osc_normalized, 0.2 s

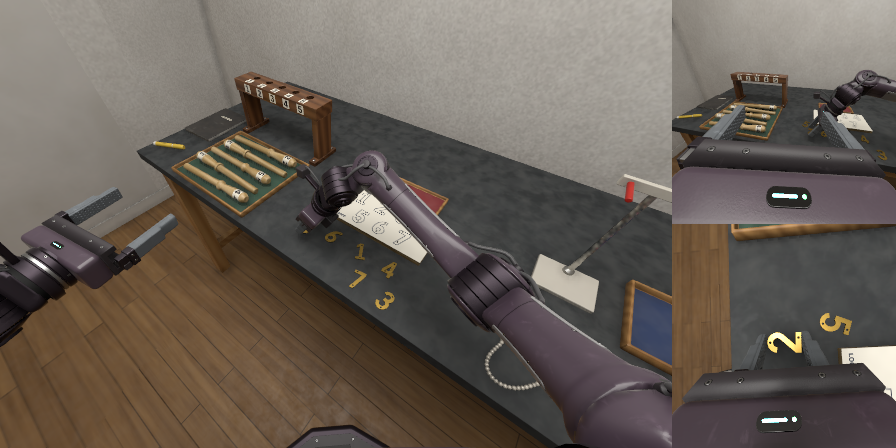R 641 38 37, 32 38 -87, 76 -65 0, 49. L 466 284 283, 87 -48 -7, -49 -87 -8, 110. Camera 134 -4 598, 66 -5 -75, -7 -100 0

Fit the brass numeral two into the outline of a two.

[-0.011, 0.003, 0.012, -0.001, -0.004, -0.217, 0.16, 0.000, 0.000, 0.000, 0.000, 0.000, 0.000, -1.00]
